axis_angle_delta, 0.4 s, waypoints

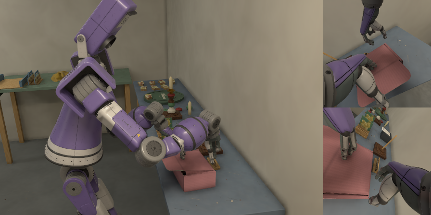R 510 -133 928, 8 -20 -98, 34 93 -17, 56, tips 15 11 125, 23 82 126, 6 82 125, -10 41 66. L 335 -67 925, -20 -12 -97, -98 -5 20, 96, tips 15 12 123, 21 -106 124, 4 -104 126, -12 -107 121. Base. Camera 113 -1343 1624, 14 93 -34, 99 -16 -3

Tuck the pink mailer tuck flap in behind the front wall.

right position: 0.9 2.6 -3.8; rotation: -0.16 0.96 -0.22 9.6; thumb: 0.0 0.0 0.0; index: 0.0 0.0 0.0; middle: 0.0 0.0 0.0; ring: 0.0 0.0 -0.1
left position: 0.0 0.0 0.0; rotation: -0.52 0.84 0.11 0.2; thumb: 0.0 0.0 0.0; index: 0.0 0.0 0.0; middle: 0.0 -0.2 0.0; ring: 0.0 0.1 0.0
base: 0.0 0.0 0.0
